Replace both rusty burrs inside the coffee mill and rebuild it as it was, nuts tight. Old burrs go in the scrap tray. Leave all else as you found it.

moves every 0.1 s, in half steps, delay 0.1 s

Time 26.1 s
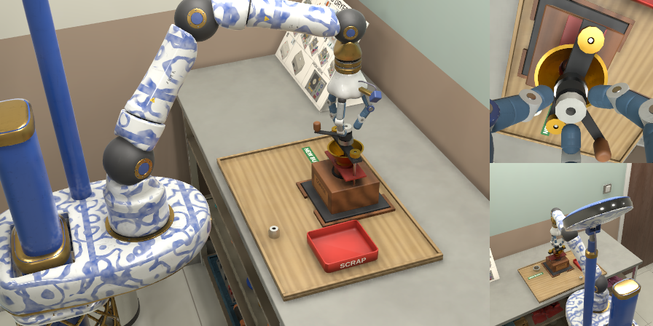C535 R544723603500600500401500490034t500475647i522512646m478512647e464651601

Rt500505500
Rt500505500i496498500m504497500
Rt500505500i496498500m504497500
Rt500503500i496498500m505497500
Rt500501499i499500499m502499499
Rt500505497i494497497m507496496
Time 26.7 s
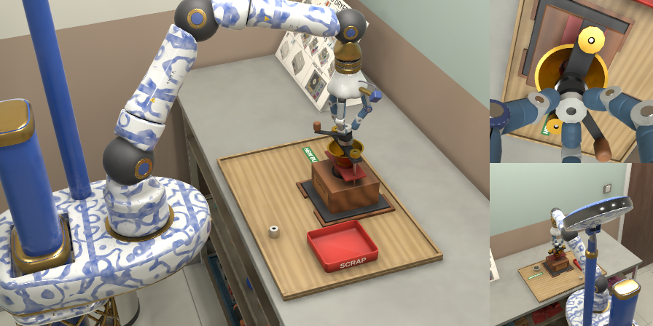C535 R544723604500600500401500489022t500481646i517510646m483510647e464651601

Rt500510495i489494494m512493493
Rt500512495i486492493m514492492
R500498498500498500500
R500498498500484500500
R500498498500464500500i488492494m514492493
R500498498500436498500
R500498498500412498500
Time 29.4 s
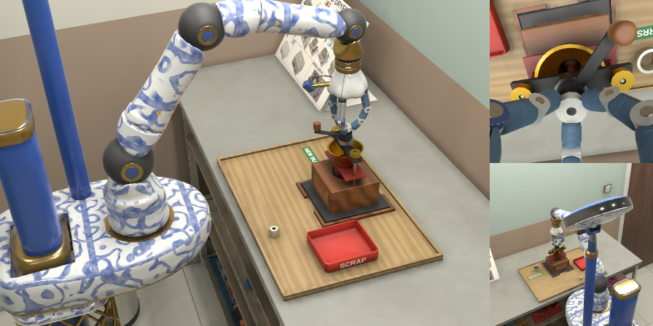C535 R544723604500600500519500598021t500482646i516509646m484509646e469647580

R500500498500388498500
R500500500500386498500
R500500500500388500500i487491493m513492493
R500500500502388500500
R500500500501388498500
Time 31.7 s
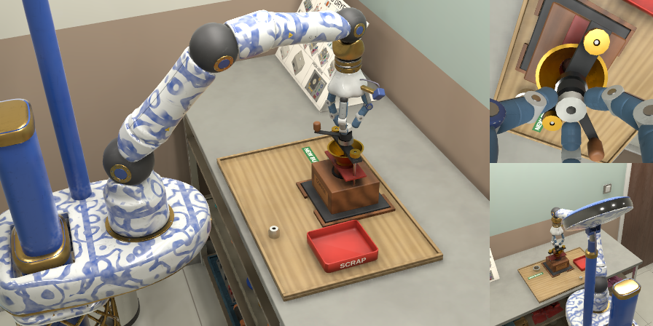C535 R545723604500600500400500495030t500476647i520511647m480512647e474650565

R500500500499610502500
R498500500500610500500i501501500
R500500500500612500500
R500500500500610502500
R500500500499610502500
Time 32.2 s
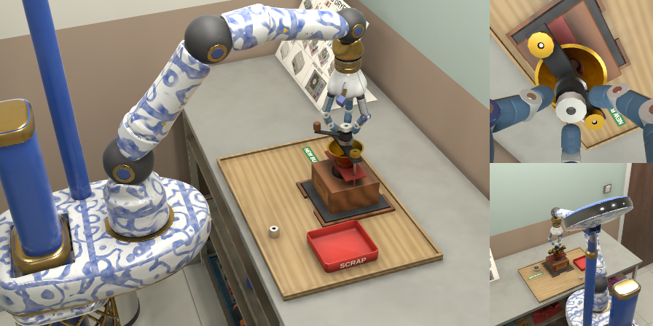C535 R545723604500600500445500584035t500474647i522513647m478513647e471648571

R500500498499612502500
R500500500500612500500
R500500500500610500500
R500500500500610502500
R500500500500612502500
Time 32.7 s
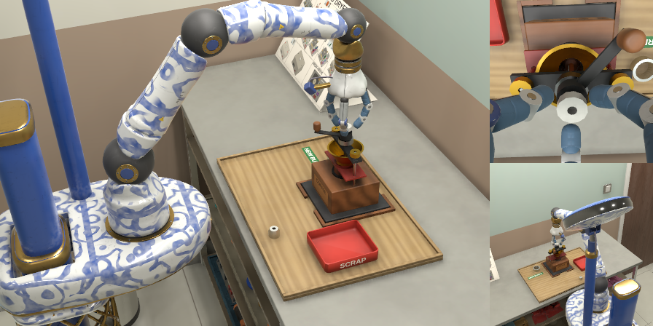C535 R544723604500600500546500589035t500474647i522513647m477513647e469647576

R500500500498610500500
R498500500498610500500
R500500500500610502500
R500500500500612502500
R500500500500610500500
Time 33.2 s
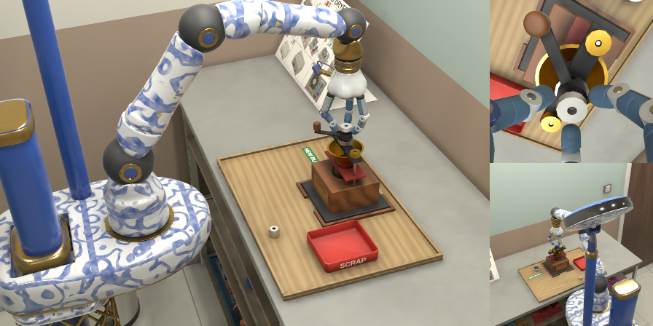C535 R544723603500600500600500503035t500474647i522513647m477513647e468647580

R500500500500610500500
R500500498500610500500
R500500498500612500500e498500509
R500500500500612502500
R500500500500610502500
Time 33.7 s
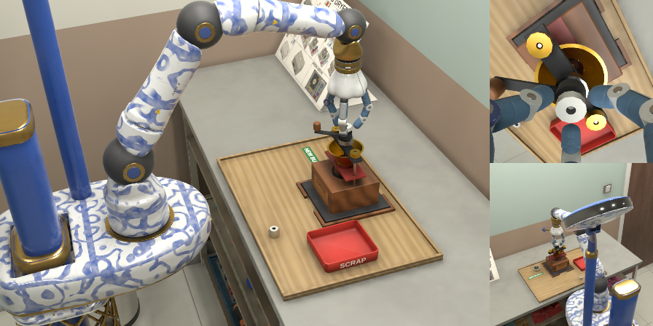C535 R544723603500600500551500414035t500474647i522513647m477513647e467647584

R500500500498610500500
R498500500498610500500
R498500500500606500500
R500500500500598500500
R502498500500574500500
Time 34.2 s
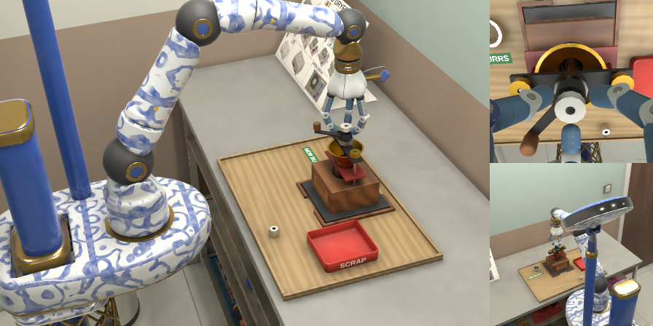C535 R544723603500600500453500412035t500474647i522513647m477513647e466647589

R500498500500548500500
R500500498500522500500
R500500500500506500500
hold
hold
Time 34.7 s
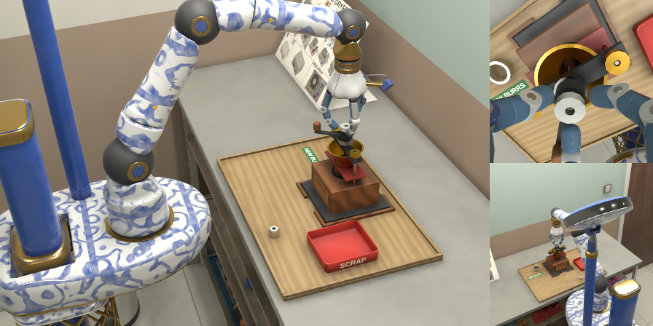C535 R544723603500600500428500430035t500474647i522513647m477513647e466647590

Rt500503500i497498500m503498500
Rt500506500i495497500m505497500
Rm505497500
Rt500506500i495497500m506497500
Rt500501500i495497500m506497500
Ri495497500m501500500
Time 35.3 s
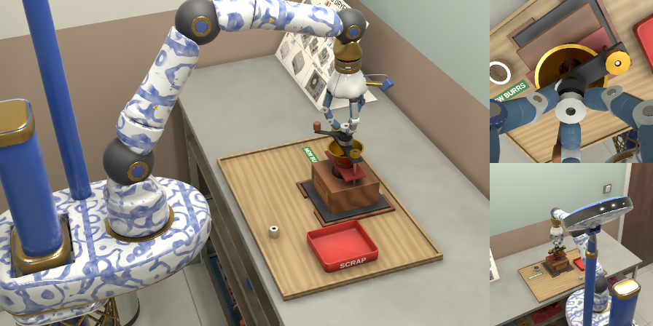C535 R544723604500600500429500430024t500480647i517510647m482510647e466647590

Rt500505498i496497498m505497497
Rt500510496i491495495m510494494
R500500500500498500500t500511496i490495494m512493494
R500500500500484500500m511494495
R500500500500466500500t500509496
R500498500500440500500i491494495
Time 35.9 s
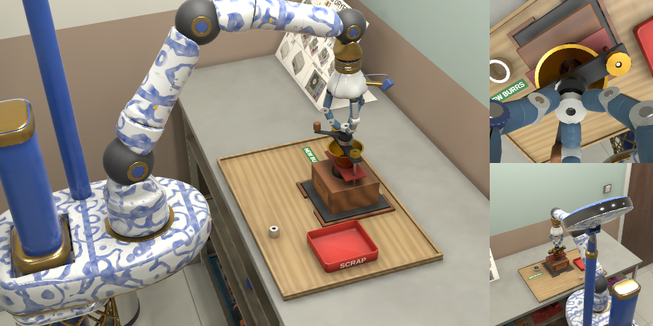C535 R544723604500600500435500424021t500481647i515510647m483509647e466647589

R500498500500416500500
R498500500500402500500i491493495m512494494
R498500500500394498500t500510496i490492494m513493493
R500498500501392498500t500511495i488491493m514492492
R500498500500390500500m515492493
